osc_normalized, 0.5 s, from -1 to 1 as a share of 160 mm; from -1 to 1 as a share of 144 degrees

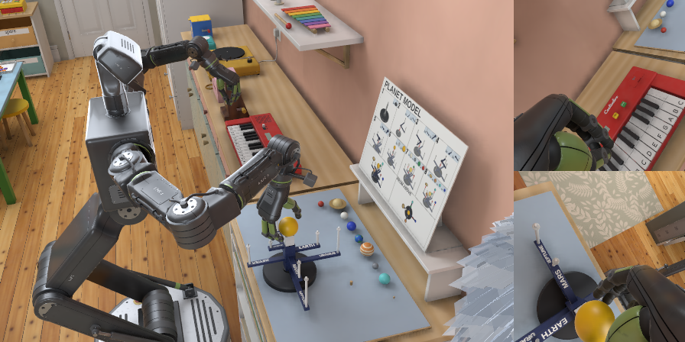R 409 -370 960, 41 19 -89, -81 -36 -46, 60, tips 15 9 125, 24 84 125, 6 84 125, -10 40 66, -21 39 59. L 390 312 1015, 0 0 -100, -91 42 0, 0, tips 15 -43 124, 24 -51 125, 5 -51 125, -10 -41 61, -22 -40 55. Base. Camera 134 -1364 1802, 17 82 -54, 97 -23 -5

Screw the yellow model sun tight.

[-0.002, 0.007, 0.001, 0.000, 0.001, -0.126, 0.03, 0.000, 0.044, 0.000, 0.000, -0.053, 0.000, 0.000, -0.057, 0.000, 0.000, 0.000, 0.000, 0.000, 0.000, 0.000, 0.000, 0.000, 0.000, 0.000, 0.000, 0.000, 0.99, 0.000, 0.000, 0.000, 0.000, 0.000, 0.000, 0.000, 0.000, 0.000, 0.000, 0.000, 0.000, 0.000, 0.000, 0.000, 0.000, 0.000, 0.000]
